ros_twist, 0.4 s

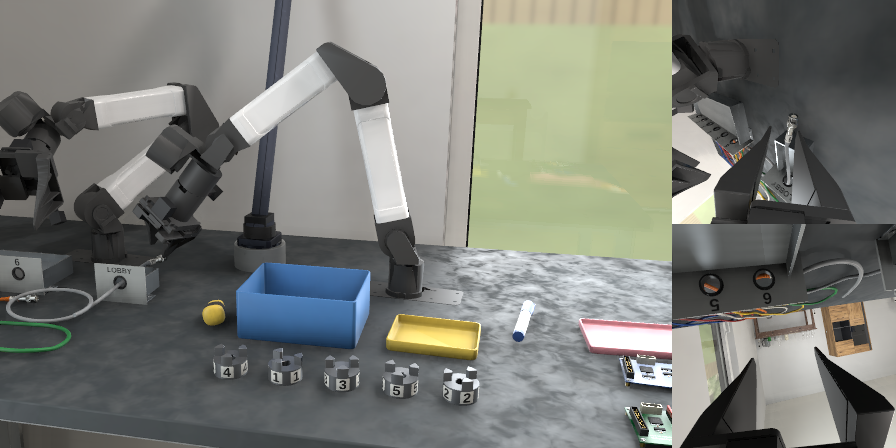R 276 -328 129, 87 25 -42, -28 96 -1, 75. L 126 -142 61, 10 -61 -79, 18 79 -58, 32. Camera 1200 501 443, -93 -27 -27, -28 96 1

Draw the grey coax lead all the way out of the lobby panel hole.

right_twist: {linear: {x: 0.000, y: 0.000, z: 0.000}, angular: {x: 0.00, y: 0.00, z: 0.00}}
right_gripper: {position: 0.075}
left_twist: {linear: {x: 0.004, y: -0.028, z: -0.035}, angular: {x: -0.04, y: 0.00, z: -0.02}}
left_gripper: {position: 0.032}
